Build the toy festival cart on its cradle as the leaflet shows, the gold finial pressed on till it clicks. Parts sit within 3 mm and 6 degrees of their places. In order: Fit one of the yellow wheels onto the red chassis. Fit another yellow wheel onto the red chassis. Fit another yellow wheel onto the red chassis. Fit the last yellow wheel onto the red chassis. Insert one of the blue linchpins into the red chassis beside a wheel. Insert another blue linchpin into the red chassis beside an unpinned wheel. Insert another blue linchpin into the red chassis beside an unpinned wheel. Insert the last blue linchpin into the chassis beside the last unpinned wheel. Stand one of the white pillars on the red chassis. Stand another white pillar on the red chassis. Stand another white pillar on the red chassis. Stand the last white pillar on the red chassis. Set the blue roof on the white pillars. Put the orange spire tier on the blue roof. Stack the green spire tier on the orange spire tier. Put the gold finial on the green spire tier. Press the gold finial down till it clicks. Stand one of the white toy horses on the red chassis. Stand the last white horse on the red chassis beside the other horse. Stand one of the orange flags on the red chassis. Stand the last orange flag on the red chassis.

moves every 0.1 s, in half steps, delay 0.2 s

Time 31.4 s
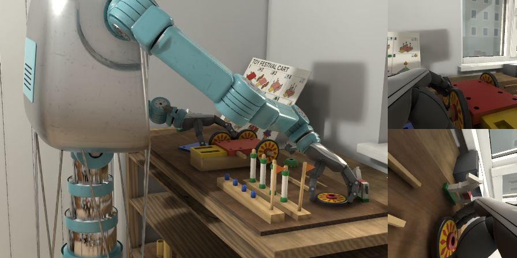C514 R588633617493585447599499486075t515501624i521592625m504591625e526566590 L522623718551565444414534461089t515505624i521402625m504400625e406595724

hold
Rt501519499i500487500m500493499
L498500502
L492500520
L486498540
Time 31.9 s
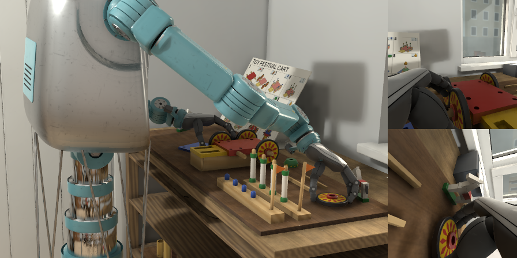C514 R588633617493585447599500486074t515503625i520592625m504591625e526566590 L522623718551565444414534461089t515505624i521402625m504401625e406595724

L480482552
L476462558
L471450564
L469448570
L471446572
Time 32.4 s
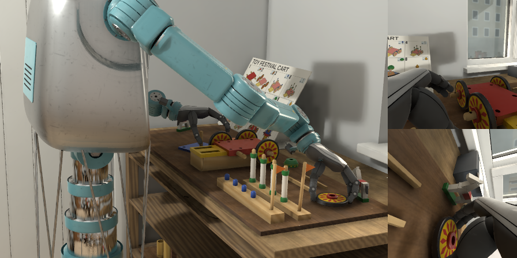C514 R588633617493585447599500486073t515503624i520592625m504591625e526566590 L517618730551565444415534461089t515505624i521402625m504401625e402592733

L471446570
L471448566e480474540
L473452562
L480460548
Rt500518500m501494500 L486472534
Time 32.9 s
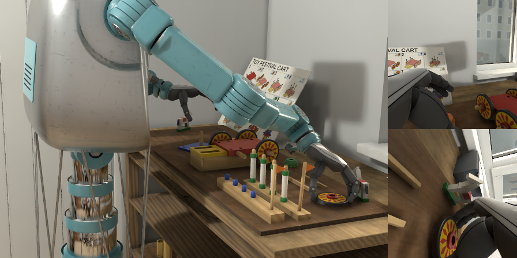C514 R588633617493585447599500486073t515503624i520592625m504591625e526566590 L509604748551565444414534461089t515505624i521402625m504401625e395585745

L494486518
hold
hold
L500500500
R498498500
R494482504504500504500
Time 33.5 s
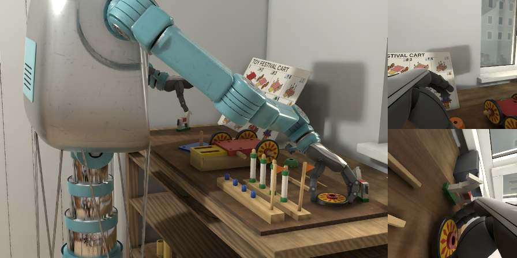C514 R588633617493585447599500486074t515503624i520592625m504591625e526566590 L506599754551565444414534461089t515505624i521402625m504401625e393582750

R490462512510500506500
R480454526520500512500
R470456538528500518500
R464460544532502520500e504484476
R462462546534502520500t501518500i500486501m500499500
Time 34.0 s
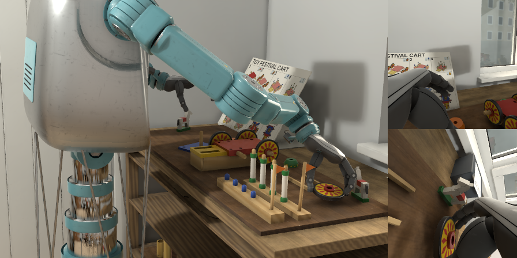C514 R585627620489588454599505487071t514504624i521592625m504588625e526564587 L506599754551565444414534461089t515505624i521402625m504401625e393582750

R462466546534502520500
R460474548534502522500
R458482550534502522500t502515500i499484500m500499500
R458486552534500522500
R456494552534500520500
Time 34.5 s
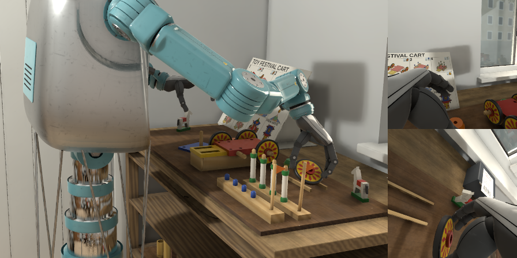C514 R574618633472594482596527491070t514505625i522594625m504586625e526562581 L506599754551565444414534461089t515505624i521402625m504401625e393582750

R456498554534502520500
R454504554534502522500
R456506554534502522500t503516500
R456510552534500520500
R456514552534500520500
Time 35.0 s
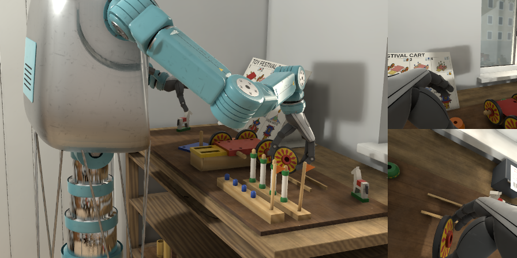C514 R562616649454588511588547501070t514505625i522593625m504585625e523566581 L506599754551565444414534461089t515505624i521402625m504401625e393582750

R456520552534502520500e478524502
R458524552534502520500
R458526550532502520500
R460526548532502518500
R468520542526500514500
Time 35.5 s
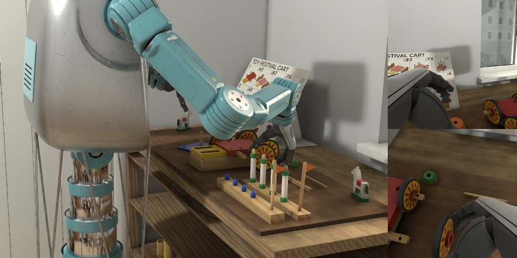C514 R549619663439570536578560517070t515505625i522593625m504585625e517573581 L506599754551565444414534461089t515505624i521402625m504401625e393582750

R476514534516500510500
R486506520508500506500
hold
R500500500
hold
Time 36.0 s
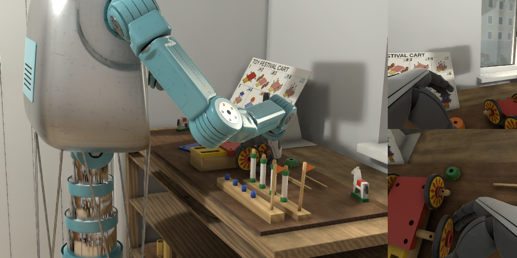C514 R542623673431555548571564529070t515505625i522593625m504585625e512578585 L506599754551565444414534461089t515505624i521402625m504401625e393582750

hold
R500500498498502498500
R498498496494504498500
R498498494494506498500
R498500496494504498500
R496500504
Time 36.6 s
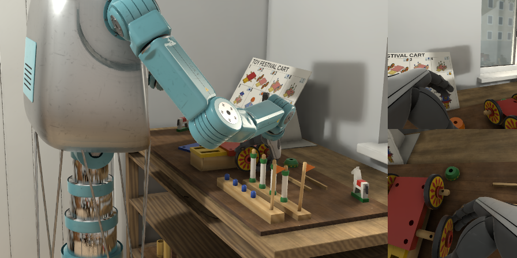C514 R541623673432555548572564527070t515505625i522593625m504585625e512578584 L506599754551565444414534461089t515505624i521402625m504401625e393582750

R494500512t503516500i498484501
R492500520
R490500526
R488500528
R488500530
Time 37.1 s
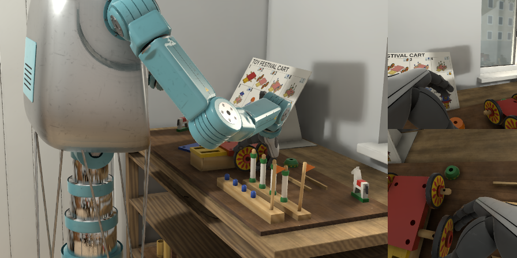C514 R540623674433557548573564524070t516505625i521593625m504585625e512579585 L506599754551565444414534461089t515505624i521402625m504401625e393582750

R488500530
R490500526
R494500516
Rt500516500
hold
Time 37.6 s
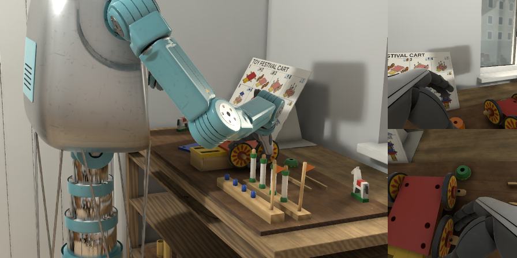C514 R537623683433557548573564524070t517505625i520593625m504585625e512580591 L506599754551565444414534461089t515505624i521402625m504401625e393582750

hold
hold
hold
R500500498
hold
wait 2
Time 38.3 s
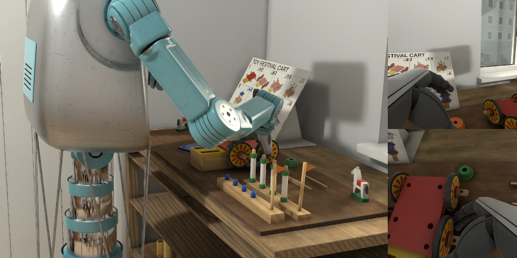C514 R537623683433557548573564524070t516504625i520593625m504585625e512580591 L506599754551565444414534461089t515505624i521402625m504401625e393582750

Rt500508500i500492501
Rt499500500i500499500
Rt500499500i500501500m500501500
Rt500498500i500501500m500502500
Rt500498500i500502500m500503500
Rt500497500i500502500m500504500
Rt500493500i500506500m500511500
Rt500495500i500504500m500511500
Rt500496500i501501500m500508500
Ri501498500
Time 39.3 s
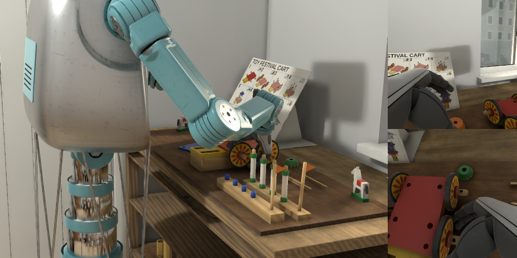C514 R537623683433557548573564524081t515499625i520598625m504591625e512580591 L506599754551565444414534461089t515505624i521402625m504401625e393582750

R504500490
R512500470
R514490466
R506472482
R502468496
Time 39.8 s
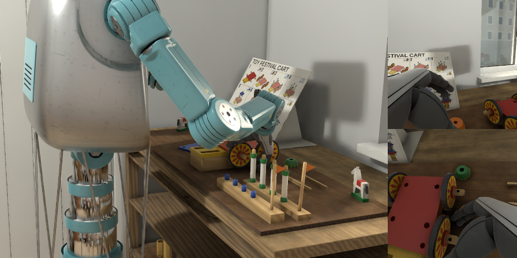C514 R537623682433557548573564524089t515495625i521599625m504599625e512580589 L506599754551565444414534461089t515505624i521402625m504401625e393582750

R500482500
hold
R500500500
hold
hold
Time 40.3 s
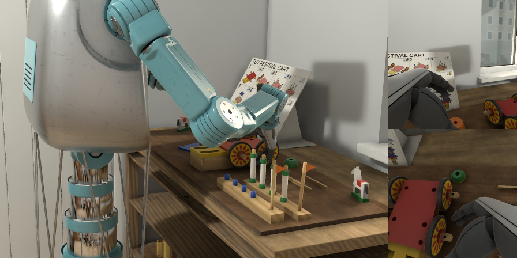C514 R539618678433557548573564524089t515495625i521599625m504599625e513578587 L506599754551565444414534461089t515505624i521402625m504401625e393582750

hold
R500500502
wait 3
Rm500499500
Rt500498500i498502500m500486498
Rt500496499i496505499m500459483
Rt500494498i495506498m501452464
Rt500495498i496504498m502462454
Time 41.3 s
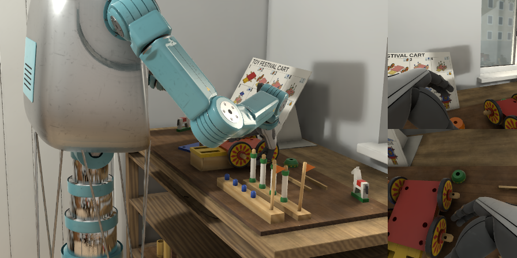C514 R539618678433557548573564524088t515494625i521599625m504595625e513578587 L506599754551565444414534461089t515505624i521402625m504401625e393582750

Rt500496499m502483466
Ri499501500
Rm500499495
Rm500500498
hold
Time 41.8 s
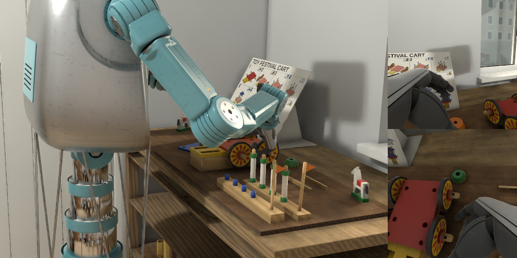C514 R539618678433557548573564524072t515487623i516606623m506544576e513578587 L506599754551565444414534461089t515505624i521402625m504401625e393582750

R496498494498500496500t500505502i500489502
R490498484494498490500t500511502
R484498472488496484500t500511501i500488501 L500500500
R476496462484496478500t500512500i500489500
R468496456482494474500t500510500i500489500
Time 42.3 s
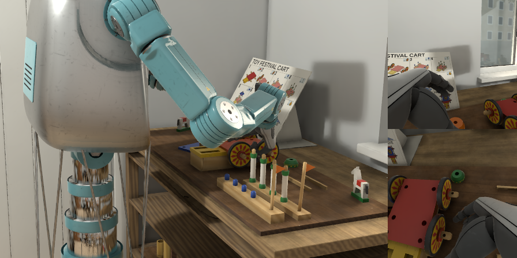C514 R538618677435560546575562523063t515492624i516597626m506544574e513578585 L506599754551565444414534461089t515505624i521402625m504401625e393582750

R462496456480494472500t500511500i500489500
R458496460480494472500t500512500i500489500
R454498462480492472500t500510500i500489500
R452498464478492472500t500510500i500488500
R450498466478494472500t500509500i500488500e490498486
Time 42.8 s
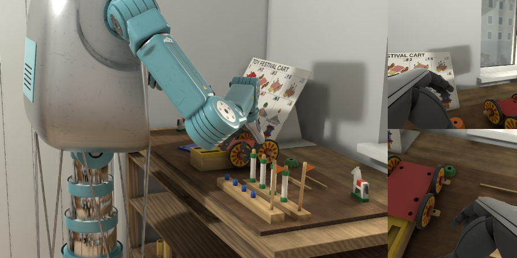C514 R530618665450581532587546518037t515510625i516580626m506544574e510576575 L506599754551565444414534461089t515505624i521402625m504401625e393582750

R454500466480494472500t500509500i500494500
R460500466480492474500t500510500i500495500
R472500468478492474500t500502499i500495499
R488500470478494472500t501507498i501489497m500500498
R504502470480494472500t500503500i499500500m500500501
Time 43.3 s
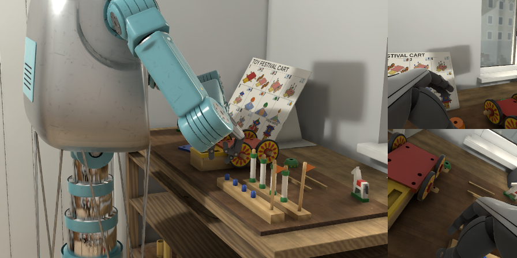C514 R519618655472595513595525517017t515524625i516567626m506544574e506576571 L506599754551565444414534461089t515505624i521402625m504401625e393582750

R516502472482494474500t500506499i500496499m500500499
R524502476482494476500t500511498i501492498m500500497
R524502482486496482500t500499500i500502500m500500501
R518502488492498488500t499497501i499507501m500500502
Rm500500502
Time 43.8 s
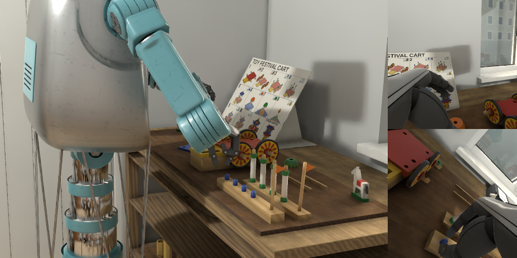C514 R521619647497600495598504520004t516532623i516558624m506544573e506577571 L506599754551565444414534461089t515505624i521402625m504401625e393582750

R502500498i499504501
hold
hold
R500516500498500500500
R500532500t500503500i500497500
R500540500t500505500i500495500
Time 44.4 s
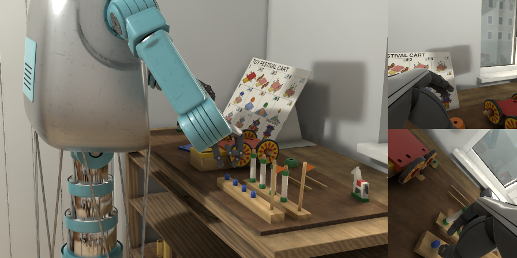C514 R524619645502600492598500521010t515529624i515565625m506544574e506576570 L506599754551565444414534461089t515505624i521402625m504401625e393582750

R500534500e498502498
R500520500t501504500i501495500
Rt500504500i500495500
Rt500504500i501495500
R500500500t500503499i500497499
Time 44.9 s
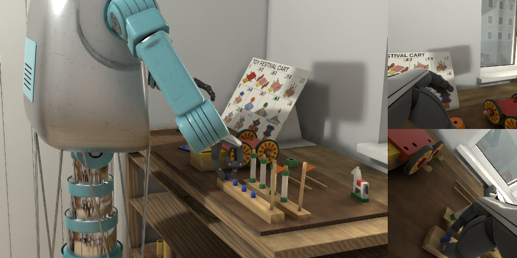C514 R524627645502600491598500521003t515533624i516560626m506544574e505577570 L506599754551565444414534461089t515505624i521402625m504401625e393582750

Rt501507497i501492496m500500498
Rt501512496i502488495m500500497
Rt501512496m500500497
Rt501513496m500500497
Rm500500497
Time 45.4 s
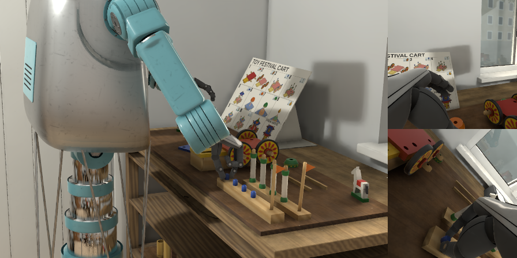C514 R524627645502600491598500521001t515535624i516557625m506544572e505577570 L506599754551565444414534461089t515505624i521402625m504401625e393582750

Rt502512496m500500497
hold
Ri502488496m500500497
R500498500
R500486500
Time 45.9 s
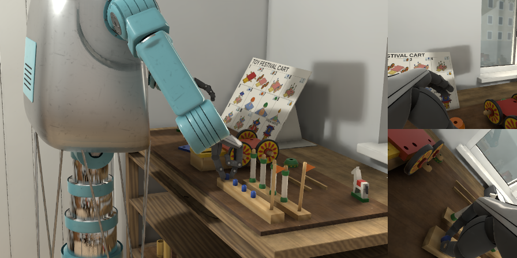C514 R524627645502600491598500521000t515535624i516558625m507544568e505577570 L506599754551565444414534461089t515505624i521402625m504401625e393582750

R500472502m500500497
R500460500
R500454506500498502500
R508452530500496500500m500501498
R514452558500494500500
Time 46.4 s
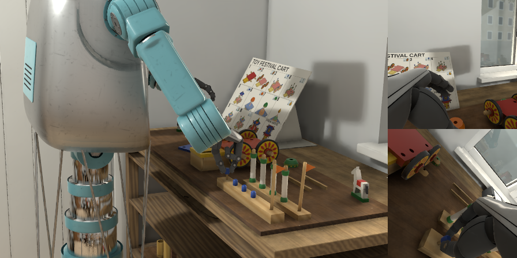C514 R524622645502600491598500521001t515535624i516558625m507544564e506577571 L506599754551565444414534461089t515505624i521402625m504401625e393582750

R515448578500492500500e537510584
R517446586500490500500
R515452592500488500500
R513460596500490500500
R509470598500490500500
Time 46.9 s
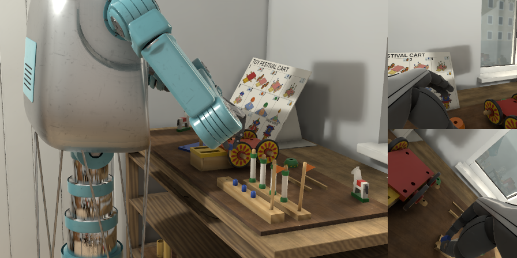C514 R527608660503600492596500527001t515535624i516558625m507545563e513578587 L506599754551565444414534461089t515505624i521402625m504401625e393582750

R505480600500490500500e513486594
R503490602500488500500e509484590
R501496604502490500500e501484588
R499500604502490500500
R499500604502490498500
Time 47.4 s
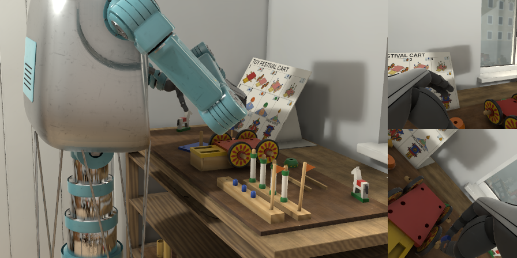C514 R529601686503600491593501536001t515535624i516558625m507545563e518576613 L506599754551565444414534461089t515505624i521402625m504401625e393582750

R499500604502488498500e489472582
R501502604502488500500e501452578
R511508602502488500500e511436574
R525516594502488500500e513428566
R547530568502490500500e518436544
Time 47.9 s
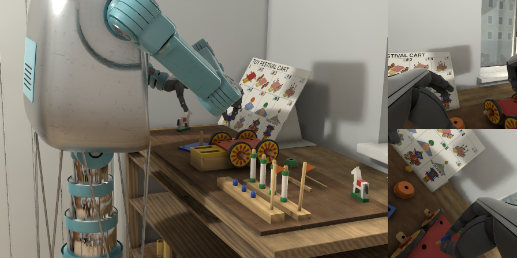C514 R529601714504600491589500545001t515535624i516558625m507545563e516568636 L506599754551565444414534461089t515505624i521402625m504401625e393582750

R564540539502490500500e518450520
R556544514e510478506
R534540504504496500500e500500498
R512528500
hold
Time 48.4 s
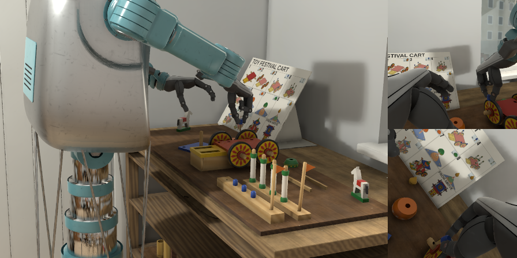C514 R540609730505599491585501552001t515535624i516558625m507545563e519554648 L506599754551565444414534461089t515505624i521402625m504401625e393582750

R502502498
hold
hold
hold
R500502500
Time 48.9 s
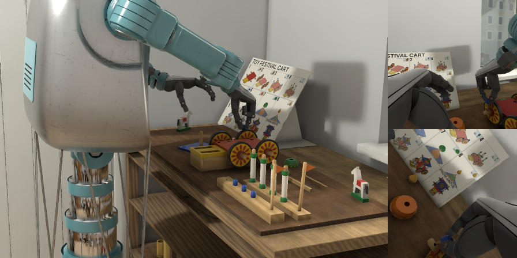C514 R542612730505600493585500553001t515535624i516558625m507545563e519555647 L506599754551565444414534461089t515505624i521402625m504401625e393582750

R500504498
R500506498
R502508498
R500510500
R500510500
R500510500
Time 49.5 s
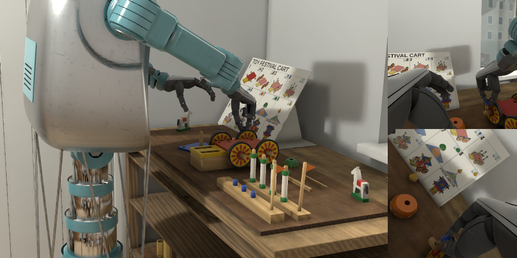C514 R542613730505600493585500553001t515535624i516558625m507545563e518556647 L506599754551565444414534461089t515505624i521402625m504401625e393582750

R500510500
R498510500
R500508500
R500508500
R500510500
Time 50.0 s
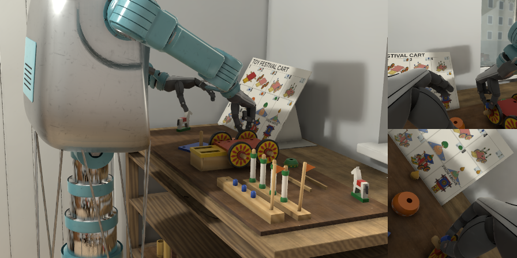C514 R542616730505600492585500553001t515535624i516558625m507545563e517557647 L506599754551565444414534461089t515505624i521402625m504401625e393582750

R500510500
R500510500
hold
R500504500
hold
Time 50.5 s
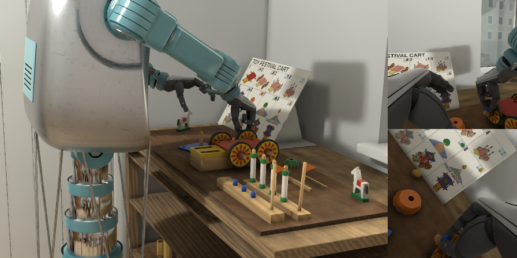C514 R542619730505600492585500553001t515535624i516558625m507545563e517558647 L506599754551565444414534461089t515505624i521402625m504401625e393582750

hold
Rt501508498i501491497
Rt500503499i500497499
Rt500499500i500501500
Rt500499500
Rt500498500i500502500
Rt500498500i499502500
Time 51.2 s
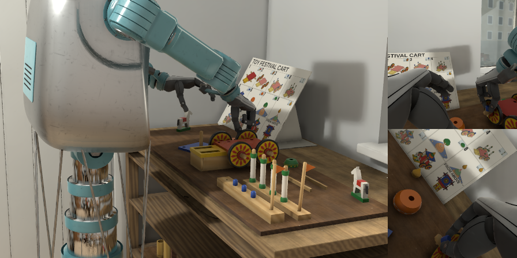C514 R542619730505600493585500553003t515534624i516559625m507545563e516558647 L506599754551565444414534461089t515505624i521402625m504401625e393582750

Rt500497500i499503500
Ri499503500m500500502
Ri500503500
Rm500499507
R500496502t500499500m500497506
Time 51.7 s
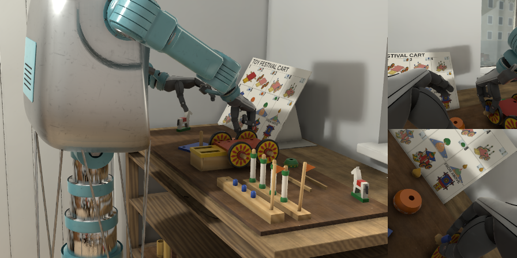C514 R542619730505600493585500553008t515531624i515562625m507545563e516558647 L506599754551565444414534461089t515505624i521402625m504401625e393582750

R500476500m500499507
R500454496m499500505
R498444474500492500500e542478462
R492446446500484500500t501499500i500501500m500500502e561478433
R489462418500480500500m500500502e561490409
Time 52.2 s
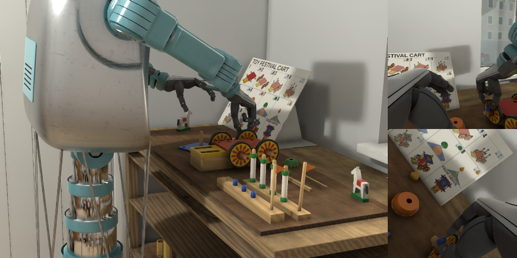C514 R542614729505600493585500553009t515530624i515564625m507543572e518556646 L506599754551565444414534461089t515505624i521402625m504401625e393582750

R487480404500480500500e551500396
R485492398498480502500
R485498396498480502500
R485502394498480502500
R485502394498480502500
